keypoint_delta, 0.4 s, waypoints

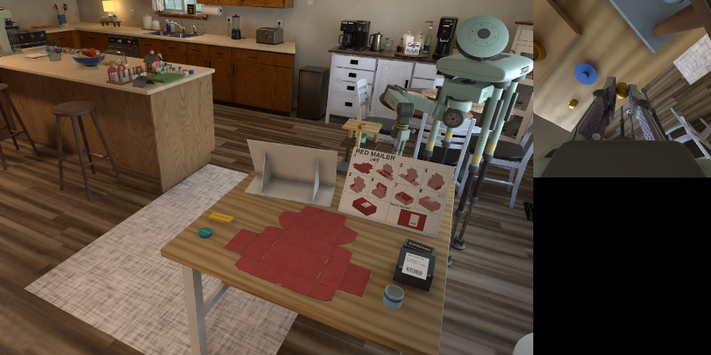R 702 805 1772, -1 100 0, -29 0 96, 20. Base. Camera 927, 1 48 88, 100 -2 0

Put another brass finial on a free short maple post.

R472356512497500507507500493 B500500500
